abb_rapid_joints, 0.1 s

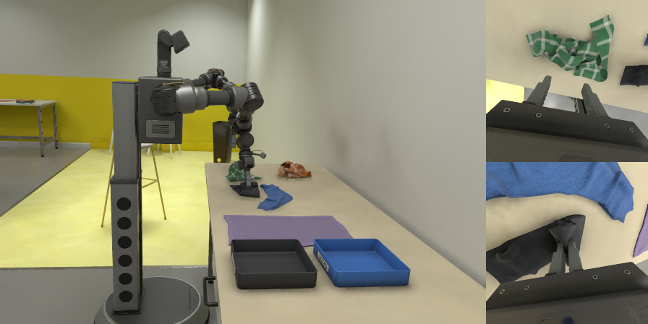R joints 96 -19 -130 89 -71 10 7, 445 -36 872, 6 -37 -93, 12 -92 37, 8. L joints 111 50 -119 129 -72 3 -14, 412 330 993, 0 0 -100, 0 -100 0, 60. Torso joints 781. Base. Camera 139 -1819 1385, 15 96 -22, 99 -14 5
T_ROB_R: MoveAbsJ [96.5,-18.9,-129.5,88.5,-70.6,9.7,7.0], vmax, fine, tool0;
T_ROB_R: g_MoveTo 7.9;
T_ROB_L: MoveAbsJ [111.5,50.5,-118.9,129.1,-72.2,2.9,-14.2], vmax, fine, tool0;
T_ROB_L: g_MoveTo 59.6;
Set_torso [780.8];
Set_base [0.0,0.0,0.0];

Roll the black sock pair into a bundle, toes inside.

T_ROB_R: MoveAbsJ [93.6,-23.5,-131.1,83.8,-73.6,8.9,1.9], vmax, fine, tool0;
T_ROB_R: g_MoveTo 14.9;
T_ROB_L: MoveAbsJ [111.2,50.3,-118.9,129.0,-72.1,2.7,-14.1], vmax, fine, tool0;
Set_torso [782.2];
Set_base [-0.2,0.0,0.0];
